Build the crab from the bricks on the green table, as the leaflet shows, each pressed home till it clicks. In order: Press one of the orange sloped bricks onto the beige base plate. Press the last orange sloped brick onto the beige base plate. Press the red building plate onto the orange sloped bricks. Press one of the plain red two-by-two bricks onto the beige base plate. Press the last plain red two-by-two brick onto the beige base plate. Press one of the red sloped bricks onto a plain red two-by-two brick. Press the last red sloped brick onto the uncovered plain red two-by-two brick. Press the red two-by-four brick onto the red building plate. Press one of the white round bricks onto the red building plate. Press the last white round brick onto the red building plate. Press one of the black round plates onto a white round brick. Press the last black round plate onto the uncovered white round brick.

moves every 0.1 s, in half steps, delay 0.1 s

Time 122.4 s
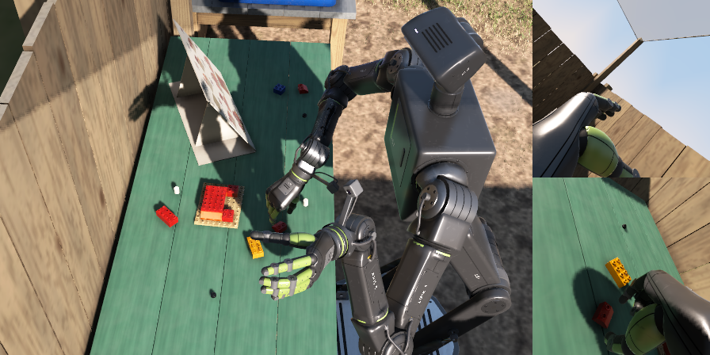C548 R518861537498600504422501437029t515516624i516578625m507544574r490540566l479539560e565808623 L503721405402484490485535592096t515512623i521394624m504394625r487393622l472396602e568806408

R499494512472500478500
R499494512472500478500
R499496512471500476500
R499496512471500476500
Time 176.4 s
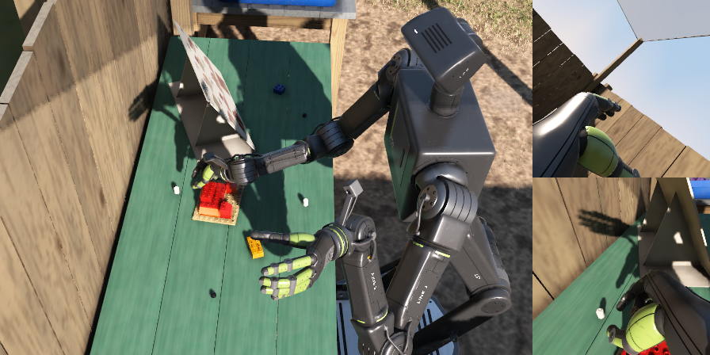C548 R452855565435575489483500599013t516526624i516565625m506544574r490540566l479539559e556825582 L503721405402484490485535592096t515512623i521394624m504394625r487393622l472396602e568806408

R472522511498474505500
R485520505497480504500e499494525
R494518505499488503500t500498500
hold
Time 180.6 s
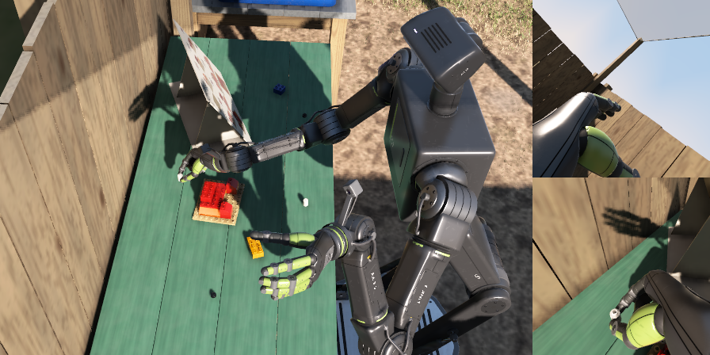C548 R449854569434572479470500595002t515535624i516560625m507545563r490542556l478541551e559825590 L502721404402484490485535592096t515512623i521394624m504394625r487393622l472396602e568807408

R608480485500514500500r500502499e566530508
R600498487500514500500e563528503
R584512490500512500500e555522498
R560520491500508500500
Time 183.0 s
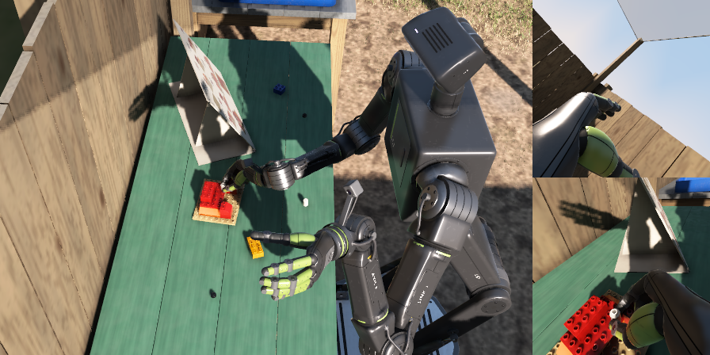C548 R476862566432572488483500599002t516535624i517559625m507545563r490543556l478542551e577832589 L503721404402484490485535592096t515512623i521394624m504394625r487393622l472396602e568806408

R502502499
R504502500
R505502502
R504502505
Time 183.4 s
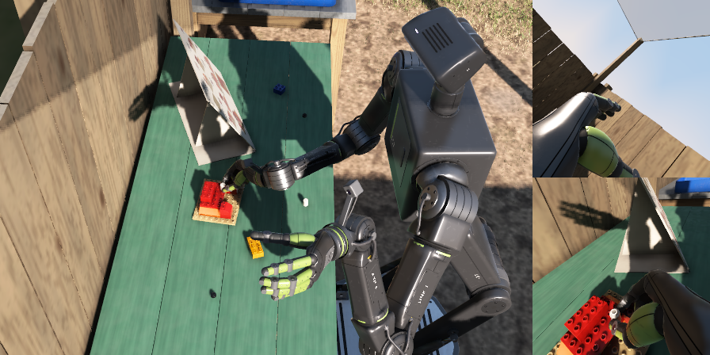C548 R477862566432572489483500599002t516535624i516559625m507545563r490543556l478542551e578833589 L502721404402484490485535592096t515512623i521394624m504394625r487393622l472396602e568806408

R502504504
R501506502
R503510501
R504512500
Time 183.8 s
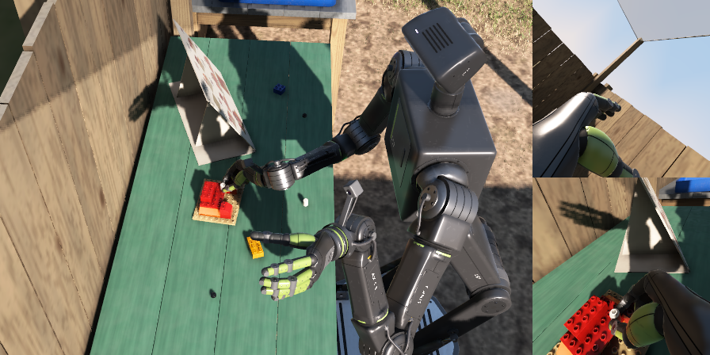C548 R476863566432572488483500599002t516534624i516559625m507545563r490543556l478542551e578833589 L503721404402484490485535592096t515512623i521394624m504394625r487393622l472396602e568806408

R506514499
R504510500
R505506502t500508497i501492497
R504506503t498497503i498509503m499499511r500497511l501497509
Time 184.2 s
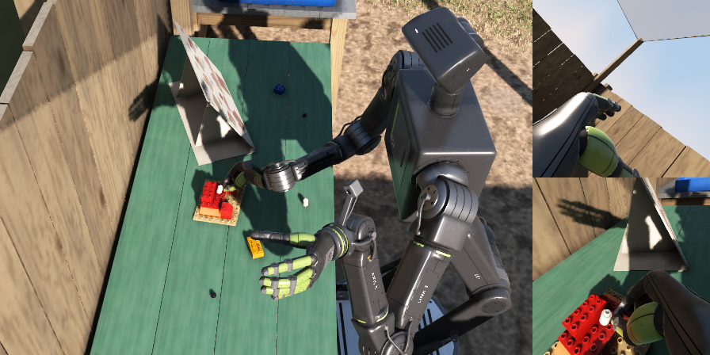C548 R477864566432572488483500599000t517542622i517552623m507545563r490543556l478542551e578833589 L503721404402484490485535592096t515512623i521394624m504394625r487393622l472396602e568806408

R502506504
R499506503t498499502
R499508503t498501501i499505502m500500503e495498503
R500508500t499505498i500497499m501500500r500500499l500501499e495498503
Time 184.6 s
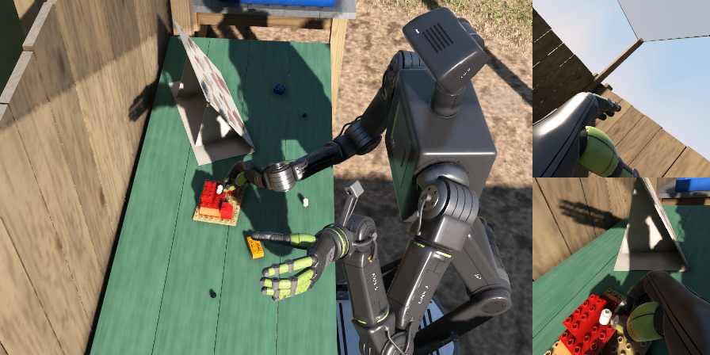C548 R477864566432572488483500599000t517542624i516555624m506544574r490540566l479538560e578833589 L503721404402484490484535592096t515512623i521394624m504394625r487393622l472396602e568806408

R501508502t500512495i502489496m500500497r500500497l501500497
R502508504t501517493i503484494l501500497
Rt500516493m500500497r500500497l501500497
Ri502486494m500500497r500500497
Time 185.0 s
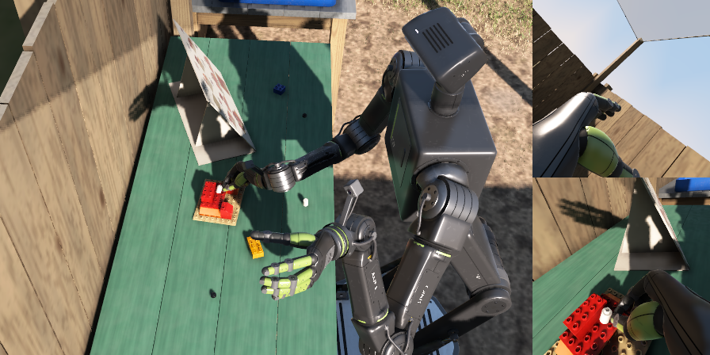C548 R477864566432572488483500599000t518544623i517554624m506544571r490540563l479539557e578832590 L503721404402484490485535592096t515512623i521394624m504394625r487393622l472396602e568806408

Rm500500497l500500497
Rm500500497r500500497
R504506503m500500497l500500498
R502502504m500500497r500500497l500501498
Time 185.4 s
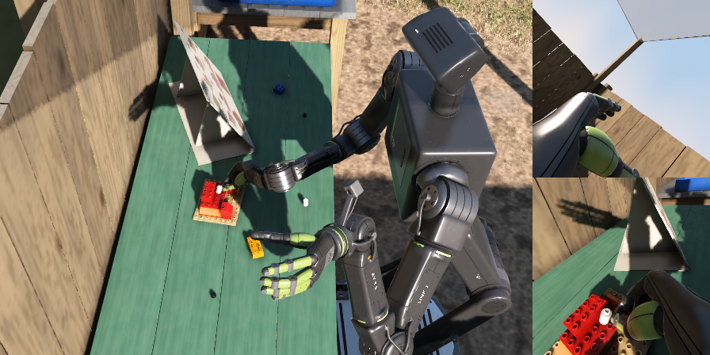C548 R477864566432572488483500599000t517544623i517553624m506544567r491540560l479539554e577832590 L503721404402484490485535592096t515512623i521394624m504394625r487393622l472396602e568806408

R502498504
R501496502t499508497i501493497m500500501r499500500l500500501
R501496502t498494500i499504500m500498504r500500504l500499504
R501496502t498485501i499512501m500500508l500499506
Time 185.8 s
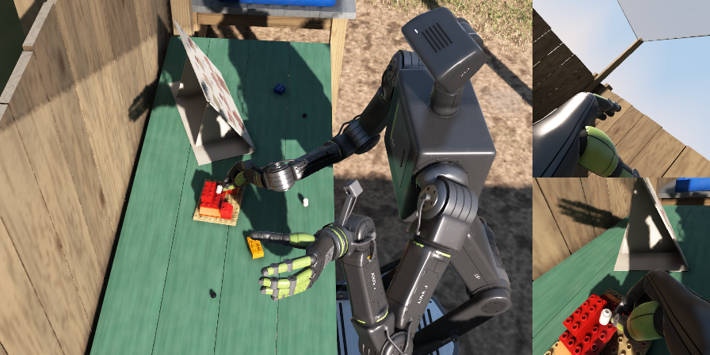C548 R477864566432573488483500599000t517543623i516555624m506543568r490540560l479539554e577832590 L502721404402484490485535592096t515512623i521394624m504394625r487393622l472396602e568806408

R501494502t498484501m500500506r500502505l500500505
R501486502i499511502r499501504
R501478502t499490501i499506501m500500501r500500502
R499472503503500496500t500497500i499502500m500500501r500499501
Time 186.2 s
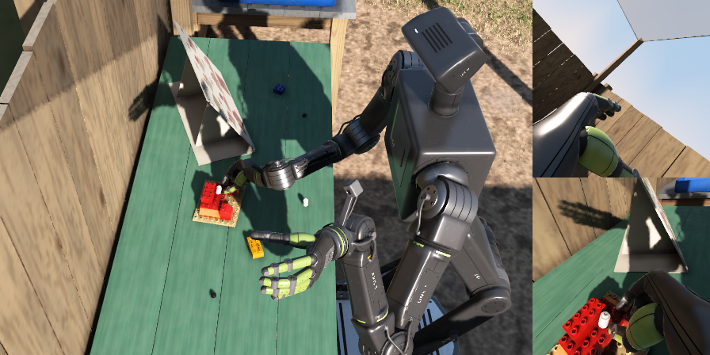C548 R477861566432573488483500599013t515527624i515567626m506544574r490541565l478539559e577832590 L503721404402484490485535592096t515512623i521394624m504394625r487393622l472396602e568806408

R498472501508500489500r500499501
R499478498514500482500t501501500i500499500
R499484498517500476500t500501500r500500501
R497486499520500473500
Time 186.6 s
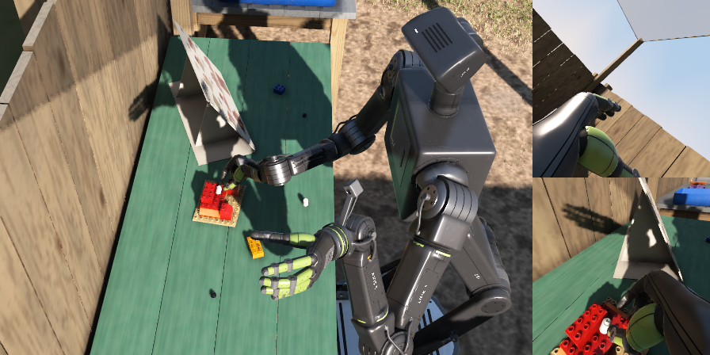C548 R477857566442581495483493598013t515527624i515566625m506544574r490540566l478539559e572831587 L503721404402484490485535592096t515512623i521394624m504394625r487393622l472396602e568806408

R496486497522500472500
R497486499524500471500e450482480
R497486499524500471500
R496486500524500471500
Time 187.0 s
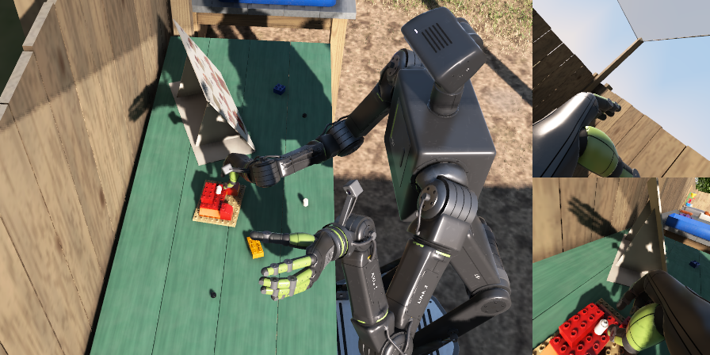C548 R476855566461591511480480596013t515527624i515566625m506544574r490540566l478539559e562828583 L502721404402484490485535592096t515512623i521394624m504394625r487393622l472396602e568806408

R496488497522500472500
R497488499522500476500
R499492498517500481500
R498494501513500485500
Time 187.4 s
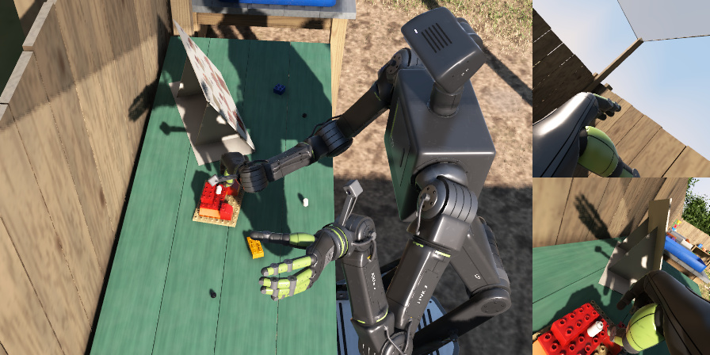C548 R476853566478594525475470592013t515527624i515566625m506544574r490540566l478539559e554824578 L502721404402484490485535592096t515512623i521394624m504394625r487393622l472396602e568806408

R498498501509500491500
hold
hold
hold
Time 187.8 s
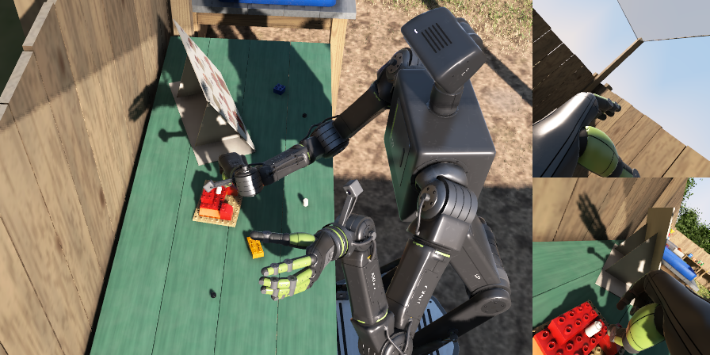C548 R476853566482594529474467591013t515527624i515566625m506544574r490540566l478539559e552823576 L503721404402484490485535592096t515512623i521394624m504394625r487393622l472396602e568806408

Rt504502500i500503500m500500501
Rt528515497i499523500m499502517r500499505l500500501
Rt547533485i503551492m497527544r498509535l500499514
Rt545550469i508564477m496579543r494551553l493521541
Rt519557458i509548474m497598513r492596529l482565537
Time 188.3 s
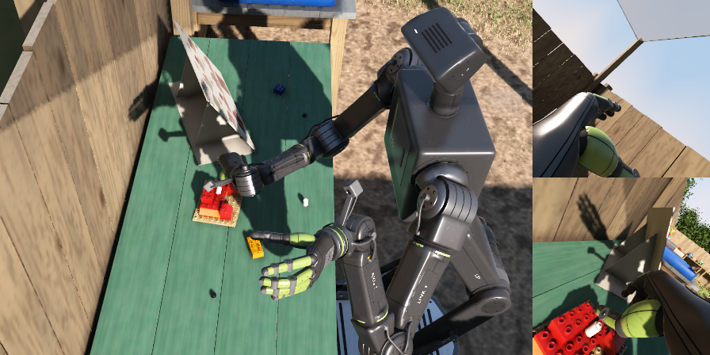C548 R476853566482594529474467591022t562557611i518616618m503573621r488551604l479540579e553823576 L503721404402484490485535592096t515512623i521394624m504394625r487393622l472396602e568806408

Rt495546463i509526480m501580481r495588499l481578512
Rt487525480i505511490l487559485
Rt491507496i501500500m502509492r500513491l497523486
Rt497493506i494477519m500482513r500494504
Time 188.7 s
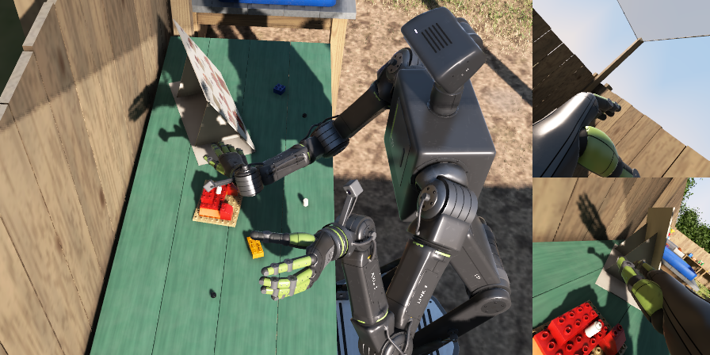C548 R476853566482594529474467591030t559602576i526642599m504652604r483638604l459619589e553823576 L503721404402484490485535592096t515512623i521394624m504394625r487393622l472396602e568806408

Rt494478512i491445530m499428519r502454517l502483511
Rt484465511i492420522m501400485r506413496l511440511
Rt471457501i497434508m503421455r507417458l517423481
Rt471463494i500464498m502466455r504453451l513444459
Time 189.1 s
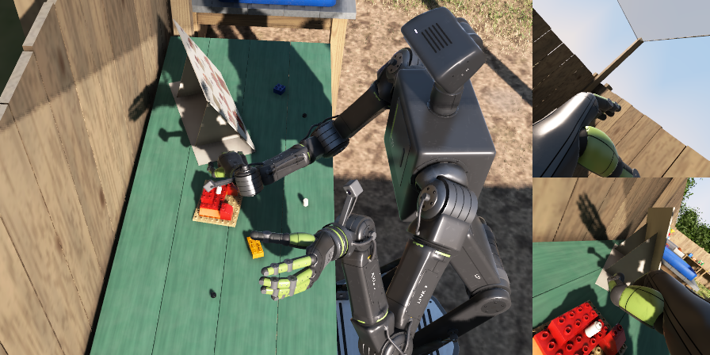C548 R476853566482594529474467591000t541568588i516564628m505550597r488551600l468558598e553823576 L503721404402484490485535592096t515512623i521394624m504394625r487393622l472396602e568806408

Rt482479494r502489470l509480465
Rt493492496i500498499m500499494l503498487
Rt496496498i500496499r500500494l501500495
R503494501t498497498i500496499l500500496
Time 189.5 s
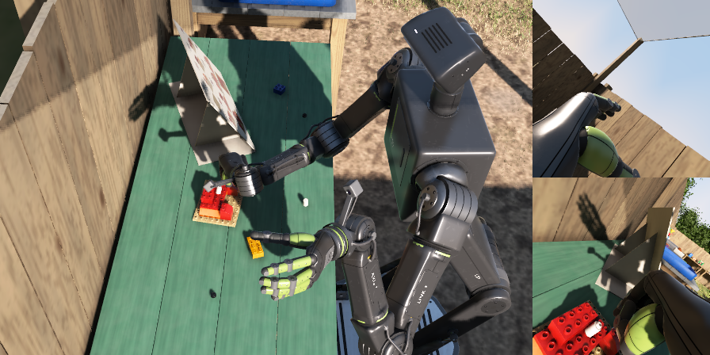C548 R476853566482594529474467591000t523546582i517552626m506544575r490540569l477538563e553823576 L503721404402484490485535592096t515512623i521394624m504394625r487393622l472396602e568806408

R503486501t498498499i501496499m500500499
R502484504
hold
Ri500499500
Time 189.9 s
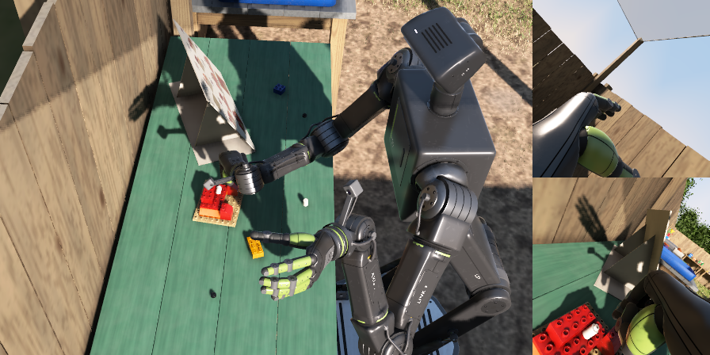C548 R476851566482594529474467591000t521544580i517549625m506544574r490540566l477538560e552823577 L503721404402484490485535592096t515512623i521394624m504394625r487393622l472396602e568806408

hold
hold
Rt500500502i499502501
Rt499498518i498517504
Rt497481538i498533504l501500500
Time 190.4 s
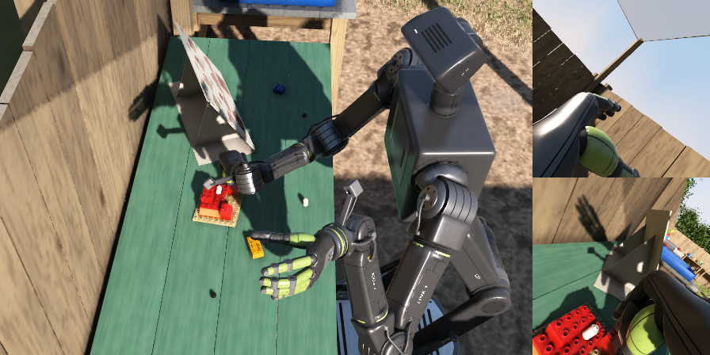C548 R476851566482594529474467591000t521544582i517549625m506544574r490540566l477538560e552823577 L503721404402484490485535592096t515512623i521394624m504394625r487393622l472396602e568806408

Rt495458540i498544501
Rt496448523i500539496
Rt498466506i500523496l501501500
Rt499483498i500513496
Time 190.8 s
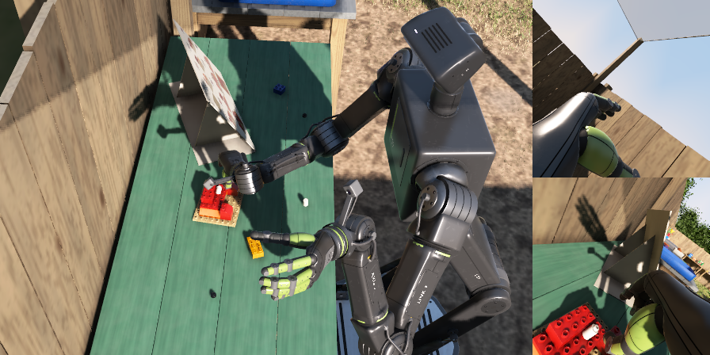C548 R476851566482594529474467591056t516499625i515597626m506544574r490540566l478538560e552823577 L503721404402484490485535592096t515512623i521394624m504394625r487393622l472396602e568806408

Rt499493498
hold
Rt500508501i500492502
Rt500516501i500482502
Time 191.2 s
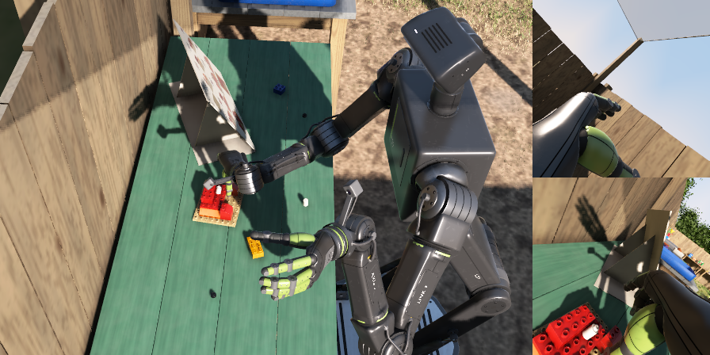C548 R476851566482594529474467591070t515489623i515605624m506544574r490540566l479539560e552823577 L503721404402484490485535592096t515512623i521394624m504394625r487393622l472396602e568806408

Rt500515501
Rt500511500i500489500
Rt500512500i500489500
Rt500513500i500489500
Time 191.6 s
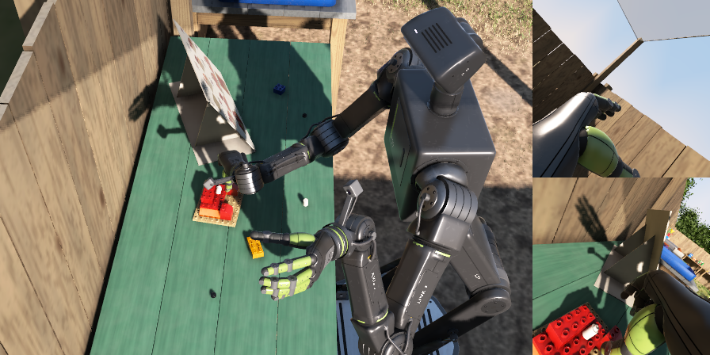C548 R476851566482594529474467591043t515507625i515586626m506544574r490540566l479539560e552823577 L503721404402484490485535592096t515512623i521394624m504394625r487393622l472396602e568806408

Rt500511500i500489500
Rt500509500i500493500
Rt500507500i500494500
Rt500502500i500495500
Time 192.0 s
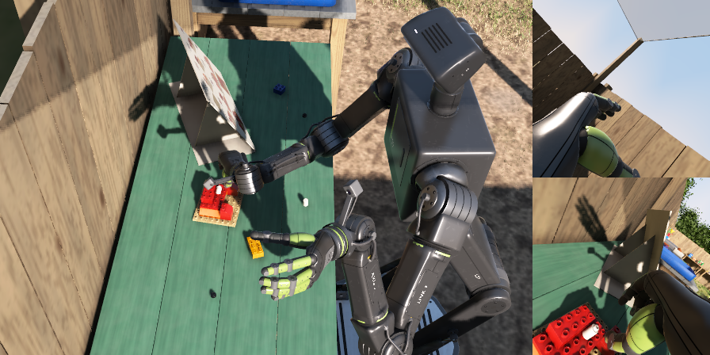C548 R476851566482594529474467591023t515521625i515573626m506544574r490540566l479539560e552823577 L503721404402484490485535592096t515512623i521394624m504394625r487393622l472396602e568806408

Ri500498500
Rt500505499i500493499m500500499r500500499l500500499
Rt500501500i500498500m501500500r500501500l500499500
Rt500501500m500500501r500501500
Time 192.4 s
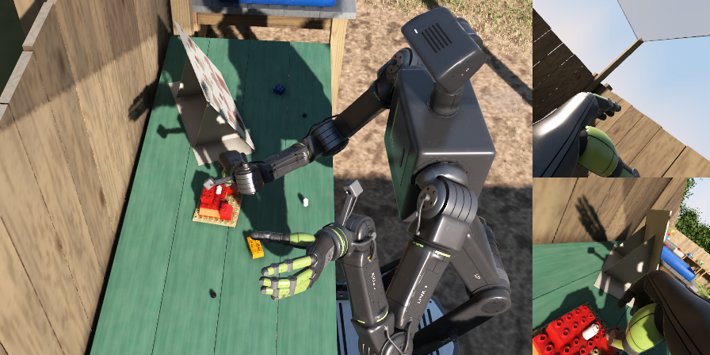C548 R476851566482594529474467591016t515524624i515568625m506544574r490540566l479539559e552823577 L503721404402484490485535592096t515512623i521394624m504394625r487393622l472396602e568806408

Ri500502500m500500501r500500501
hold
Rl500501500
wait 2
R502498499r500500499
R498498496497498499500e493494503
R494496492495496498500e486490507
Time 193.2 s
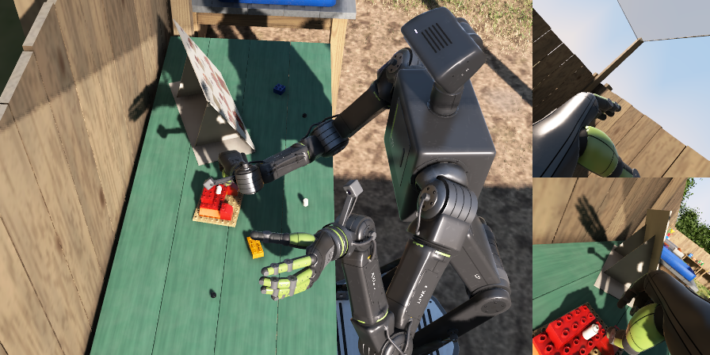C548 R476851566482594529473467591017t515524624i516569625m506544574r490540566l478539560e552822577 L503721404402484490485535592096t515512623i521394624m504394625r487393622l472396602e568806408

R488494488495494498500e482486509
R484492481492492497500e476480510
R482492477489490496500e470474512
R480490477487490495500e467468514
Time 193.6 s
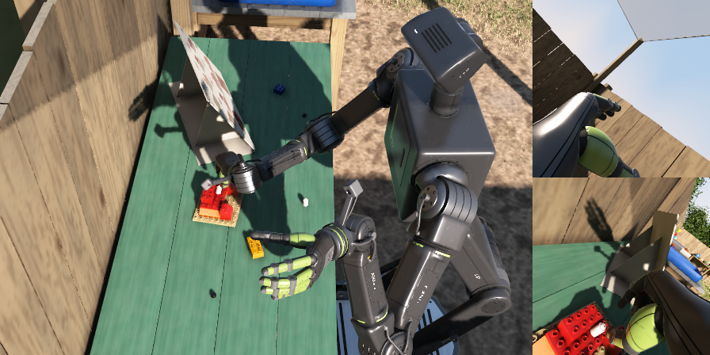C548 R473850562482596523468472591017t515524624i516569625m506544574r490540566l478539560e547818579 L503721404402484490485535592096t515512623i521394624m504394625r487393622l472396602e568806408

R480490477486490494500e461462517
R481488476487490491500e458456518
R486488480486492489500e457452521
R490486485485494487500e458446523
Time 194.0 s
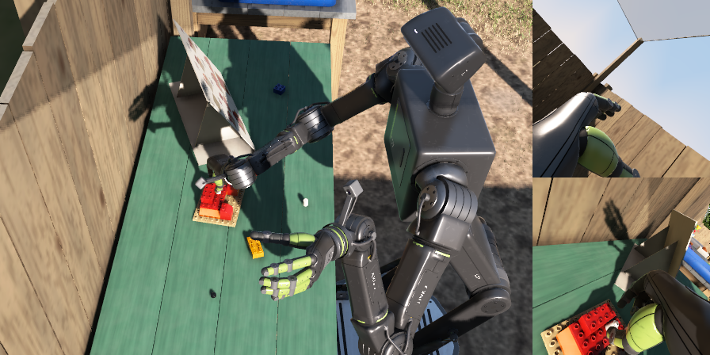C548 R469849556486598513460483590017t515524624i516569625m506544574r490540566l478539560e538809583 L503721404402484490485535592096t515512623i521394624m504394625r487393622l472396602e568806408

R495484494486496485500e460440524
R498484501487500482500e463436525
R503482510487504482500e464432526
R508480516488508479500e468430526
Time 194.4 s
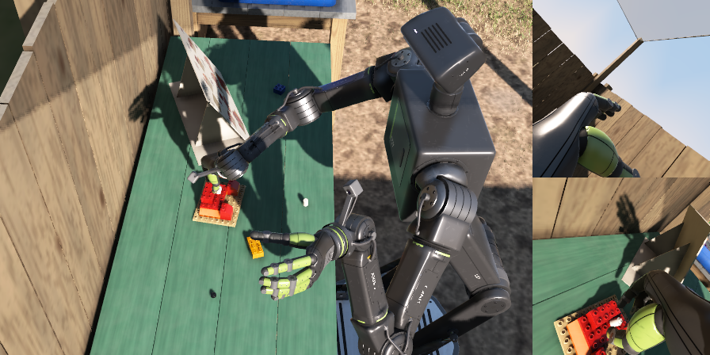C548 R468846554498600503458496590017t515524624i516569625m506544574r490540566l478539560e530796589 L503721404402484490485535592096t515512623i521394624m504394625r487393622l472396602e568806408

R510476522488512479500e474432524
R513474527489516481500e478432524
R517470530489520483500e482434522
R517468530489520483500e488440521
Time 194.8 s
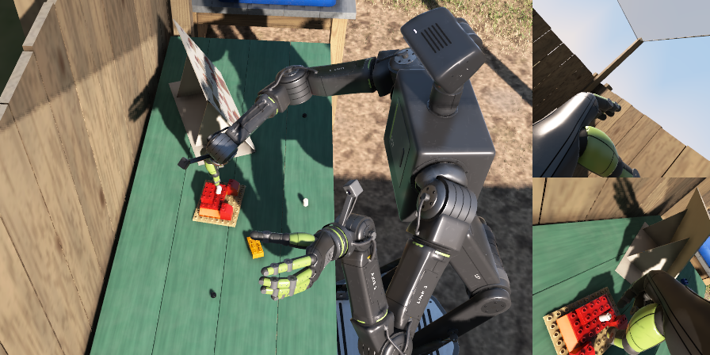C548 R470841559511599495467509594017t515524624i516569625m506544574r490540566l478539560e525781594 L502721404402484490485535592096t515512623i521394624m504394625r487393622l472396602e568806408

R516470528489520483500e490446516
R517472525491520486500e494452516
R516472523492520488500e495454513
R511474519491518491500e495462509
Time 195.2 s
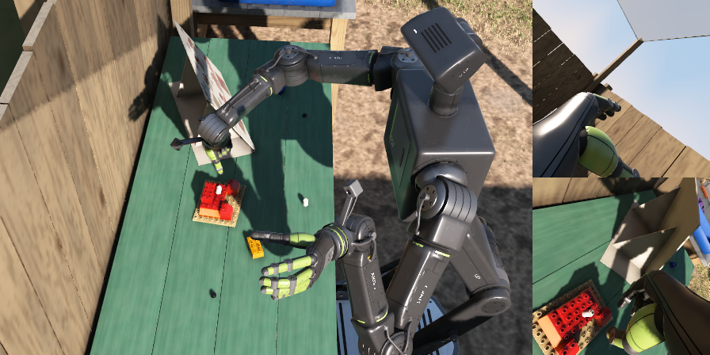C548 R474835564520597486483518597017t515524624i516569625m506544574r490540566l478539560e524770598 L502721404402484490485535592096t515512623i521394624m504394625r487393622l472396602e569806408

R510478515494514492500e499472507
R508484512496510495500e501484506
R506490508496506497500e499490503
hold
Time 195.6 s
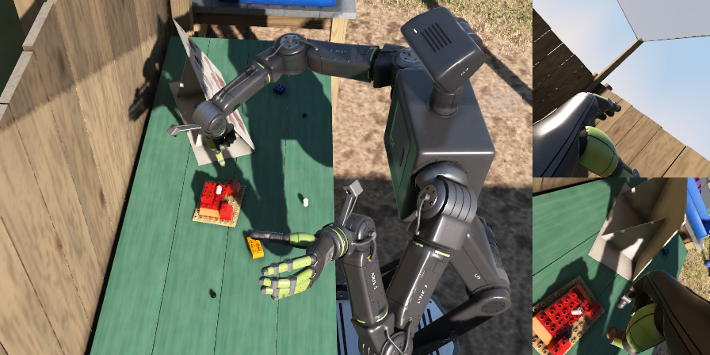C548 R475831566523595479494523597017t515524624i516569625m506544574r490540566l478539560e524766600 L502721404402484490485535592096t515512623i521394624m504394625r487393622l472396602e569806408

hold
hold
R503498501498500501500
R504498503495502503500
R504498505490502507500
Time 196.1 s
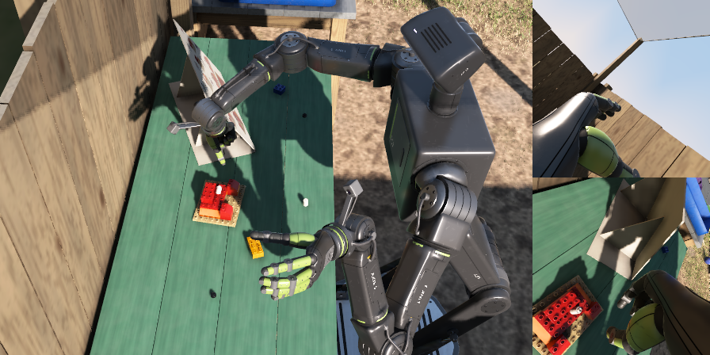C548 R476831566523595478494524597017t515524624i516569625m506544574r490540566l478539560e524765602 L502721404402484490485535592096t515512623i521394624m504394625r487393622l472396602e569806408

R504500505485502510500
R503498505481502511500
R503498505477502511500
R504500505478502510500
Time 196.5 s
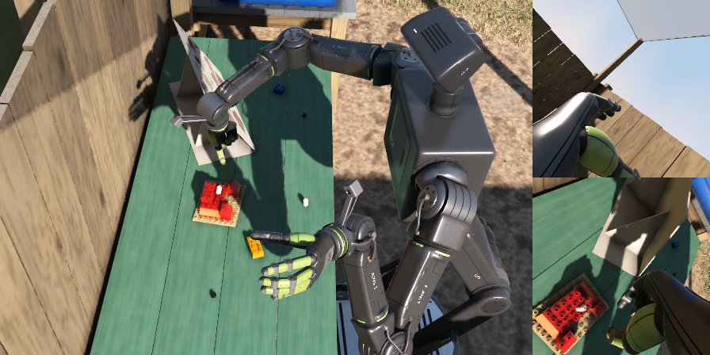C548 R476831567516593466494535593017t515524624i516569625m506544574r490540566l478539560e528766610 L503721405402484490485535592096t515512623i521394624m504394625r487393622l472396602e569806408

R504500503481502511500
R502498504485502510500
R502498504489502505500
hold
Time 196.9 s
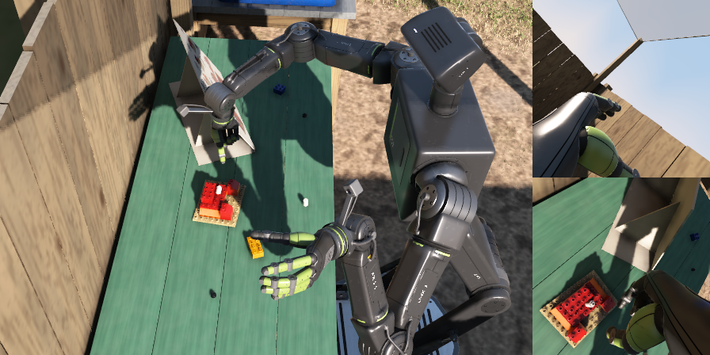C548 R476831567509588454492546588017t515524624i516569625m506544574r490540566l478539560e532768616 L503721405402484490485535592096t515512623i521394624m504394625r487393622l472396602e569806408

hold
hold
R507490501
R514482502
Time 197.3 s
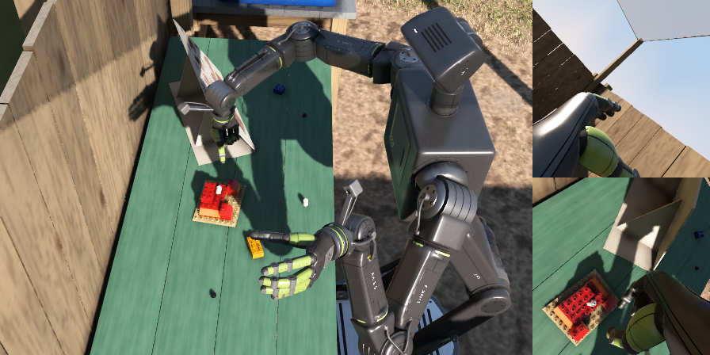C548 R476831567509588453492547588017t515524624i516569625m506544574r490540566l478539560e533768616 L502721405402484490485535592096t515512623i521394624m504394625r487393622l472396602e569806408

R526478503
R541480502
R558482505
R571486508e530488539
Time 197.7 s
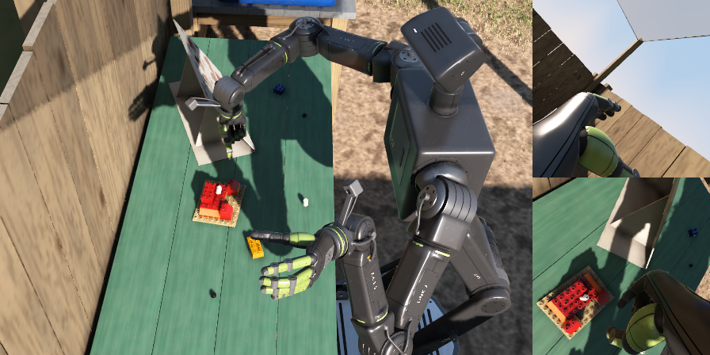C548 R484827567509588453492547588017t515524624i516569625m506544574r490540566l478539560e536766622 L503721405402484490485535592096t515512623i521394624m504394625r487393622l472396602e569806408

R580490508
R586494507
R590502507
R587508509
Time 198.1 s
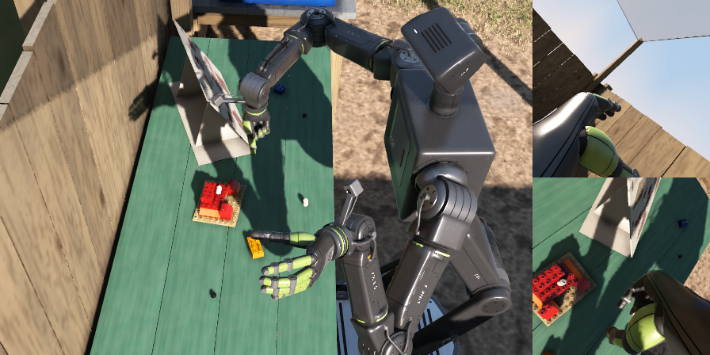C548 R502826569508588453492547588017t515524624i516569625m506544574r490540566l478539560e545765631 L503720405402484490485535592096t515512623i521394624m504394625r487393622l472396602e568806408

R572516507
R555522504
R535524503
R517522503
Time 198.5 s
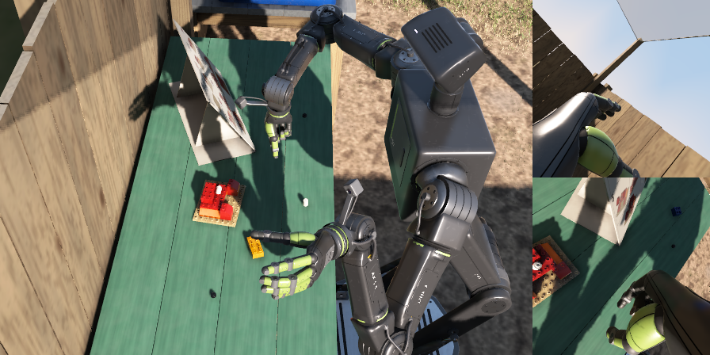C548 R514830570508588453492547588017t515524624i516569625m506544574r490540566l478539560e551767635 L503720405402484490485535592096t515512623i521394624m504394625r487393622l472396602e568806408

R507514501
hold
hold
hold
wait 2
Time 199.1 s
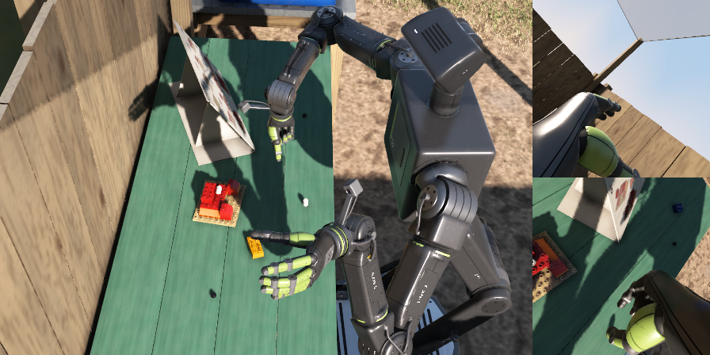C548 R515832570509588453492547588017t515524624i516569625m506544574r490540566l478539560e551768635 L503721405402484490485535592096t515512623i521394624m504394625r487393622l472396602e568806408

R499496498
hold
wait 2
R495500509499502503500t500504499i500498499
R489500519501504506500t501508498i501493498m500500498r500500498l501500498
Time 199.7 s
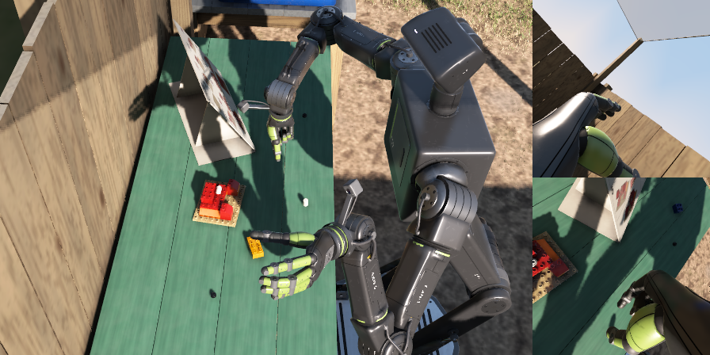C548 R514832570509588453492547588017t515524624i516569625m506544574r490540566l478539560e551768635 L503721405402484490485535592096t515512623i521394624m504394625r487393622l472396602e568806408

R479502530503506510500t501503500i500498500m500500499r499500500l501500500
R468502540505508515500t500506499i500494499m500500498r500500499l501500499e514490511
R454504547505512520500t501511497i501490497m500500497r500500497l500500497
R439508548507514523500t499496501i499503501m500500501r500500501l500500501
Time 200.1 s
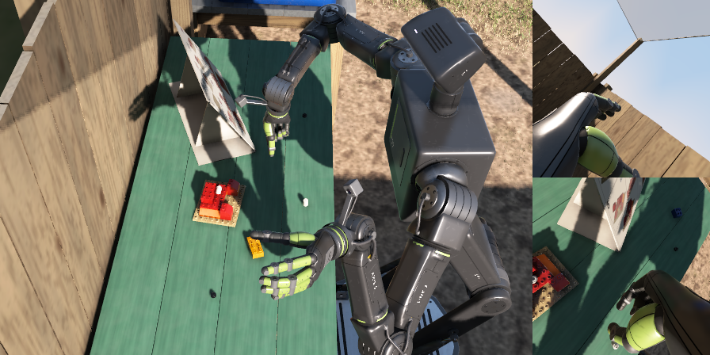C548 R508833577498589455493545589007t515531623i516563624m506543572r490540565l479539559e554767638 L503720405402484490485535592096t515512623i521394624m504394625r487393622l472396602e568806408

R425514534509516527500r500500502
R415518512510516529500t499491502r500500502l500500502
R415524481510518529500m500500501r500500501
R424528453510518529500
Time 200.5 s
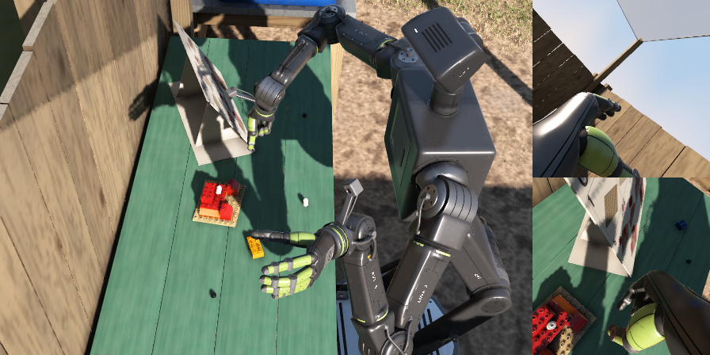C548 R490837583476589462496538592014t515527624i515567625m506543574r490540566l478539560e549770633 L503720405402484490485535592096t515512623i521394624m504394625r487393622l472396602e568806408

R439536430510518531500
R453542423510518531500e444558421
R470544430510514526500e468584424
R485544445508512521500e495600436
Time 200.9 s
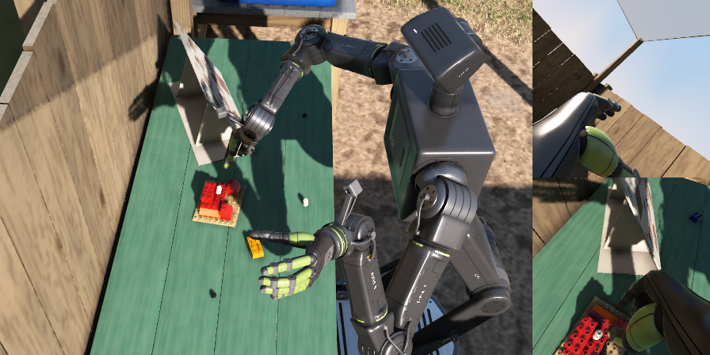C548 R476845569454584473500531595014t515526624i515567625m506543574r490540566l478539560e538783618 L502721404402484490485535592096t515512623i521394624m504394625r487393622l472396602e568806408

R497540466504510513500e511584455
R501530484503506510500e513554472
R503516496e507526488
hold
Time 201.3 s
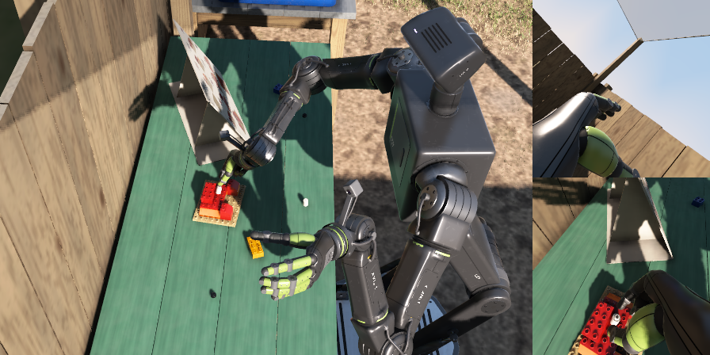C548 R474853563445580479503528596014t515526624i515567625m506543574r490540566l478539560e540796611 L503721404402484490485535592096t515512623i521394624m504394625r487393622l472396602e568806408

hold
hold
R498510501e507514497
R496522502498498501500e514526493
